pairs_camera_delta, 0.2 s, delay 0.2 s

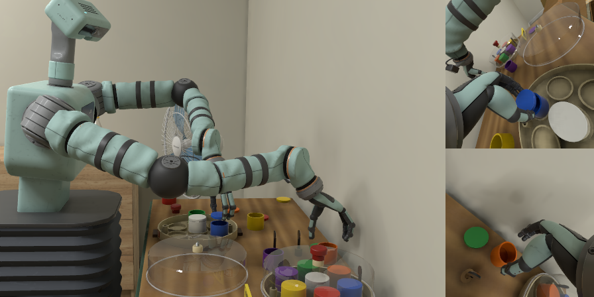R 252 205 1178, -2 98 18, 100 2 -1, 66, tips 13 0 104, 17 78 105, 4 79 105. L -7 172 1316, -2 98 18, -54 -16 83, 41, tips 13 -11 104, 18 -65 105, 3 -64 105. Base. Camera 1330, 2 -98 -18

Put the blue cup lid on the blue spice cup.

R: position x=+0 y=+0 z=+0 grip=-1 thumb thumb_x=+0 thumb_y=+0 thumb_z=+0 index index_x=+0 index_y=+0 index_z=+0 middle middle_x=+0 middle_y=+0 middle_z=+0 | L: position x=-1 y=+9 z=-1 grip=-15 thumb thumb_x=+1 thumb_y=-14 thumb_z=-2 index index_x=-1 index_y=+10 index_z=-1 middle middle_x=+0 middle_y=+5 middle_z=-1 | base forward=+0 left=+0 turn_left=+0.0
